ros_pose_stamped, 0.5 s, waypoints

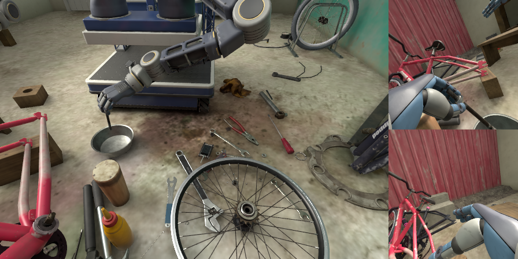R 535 -417 411, 68 61 -41, 71 -69 15, 81, tips 13 -10 103, 18 89 104, 3 90 105, -11 90 102. L 552 -70 222, 6 -57 -82, -82 44 -37, 11, tips 12 -26 104, 17 -51 106, 3 -48 105, -10 -45 102. Camera 1055 269 598, -74 -6 -67, -8 100 -1
right_pose: {position: {x: 0.5352, y: -0.4167, z: 0.4113}, orientation: {x: -0.756, y: -0.364, z: -0.522, w: 0.154}}
right_gripper: {position: 0.0806}
right_thumb: {thumb_x: 0.0125, thumb_y: -0.0103, thumb_z: 0.1033}
right_index: {index_x: 0.0178, index_y: 0.0890, index_z: 0.1043}
right_middle: {middle_x: 0.0033, middle_y: 0.0896, middle_z: 0.1053}
right_ring: {ring_x: -0.0106, ring_y: 0.0899, ring_z: 0.1022}
left_pose: {position: {x: 0.5519, y: -0.0702, z: 0.2218}, orientation: {x: 0.448, y: -0.842, z: 0.279, w: 0.112}}
left_gripper: {position: 0.0109}
left_thumb: {thumb_x: 0.0124, thumb_y: -0.0261, thumb_z: 0.1042}
left_index: {index_x: 0.0173, index_y: -0.0512, index_z: 0.1057}
left_middle: {middle_x: 0.0030, middle_y: -0.0480, middle_z: 0.1051}
left_ring: {ring_x: -0.0104, ring_y: -0.0446, ring_z: 0.1024}

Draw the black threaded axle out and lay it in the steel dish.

right_pose: {position: {x: 0.5354, y: -0.4165, z: 0.4113}, orientation: {x: -0.756, y: -0.364, z: -0.522, w: 0.154}}
left_pose: {position: {x: 0.5458, y: -0.0774, z: 0.1645}, orientation: {x: 0.448, y: -0.842, z: 0.279, w: 0.112}}
left_gripper: {position: 0.0004}
left_thumb: {thumb_x: 0.0151, thumb_y: -0.0374, thumb_z: 0.1011}
left_index: {index_x: 0.0170, index_y: -0.0420, index_z: 0.1025}
left_middle: {middle_x: 0.0033, middle_y: -0.0459, middle_z: 0.1041}
left_ring: {ring_x: -0.0104, ring_y: -0.0445, ring_z: 0.1024}
